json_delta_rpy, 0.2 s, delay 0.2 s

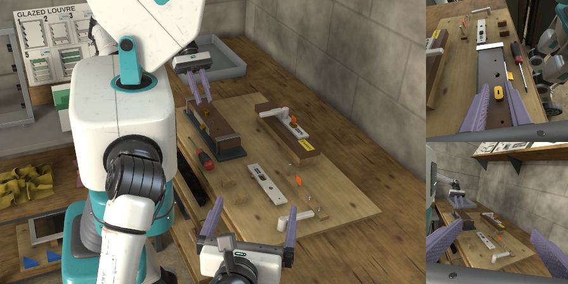R 266 -304 312, 42 90 -7, 91 -42 5, 128. L 308 465 125, 15 -76 -63, -98 -19 0, 29. Base. Camera 48 -974 933, 16 81 -56, 98 -20 0

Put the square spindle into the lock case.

{"left": {"position": {"x": 24.6, "y": -33.6, "z": 6.2}, "rotation": {"roll": -0.6, "pitch": 0.2, "yaw": 0.0}, "grip": 0.20}}
